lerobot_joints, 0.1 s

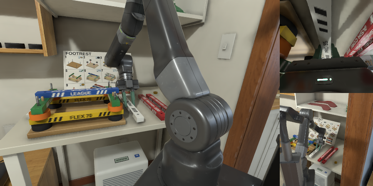R joints 19 39 90 7 79 11, 402 -158 29, -39 26 -88, -55 -83 0, 29. Torso joints 431. Base. Camera 12 324 286, 54 -79 -30, -82 -58 4
{"j1.pos": 18.9, "j2.pos": 38.8, "j3.pos": 90.1, "j4.pos": 7.0, "j5.pos": 78.5, "j6.pos": 11.4, "grip.pos": 27, "t1.pos": 431.3, "forward.pos": 0.0, "left.pos": 0.0, "turn_left.pos": 0.0}

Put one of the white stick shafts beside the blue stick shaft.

{"j1.pos": 17.7, "j2.pos": 35.7, "j3.pos": 87.2, "j4.pos": 6.1, "j5.pos": 84.7, "j6.pos": 10.7, "grip.pos": 0, "t1.pos": 431.4, "forward.pos": 0.0, "left.pos": 0.2, "turn_left.pos": 0.0}
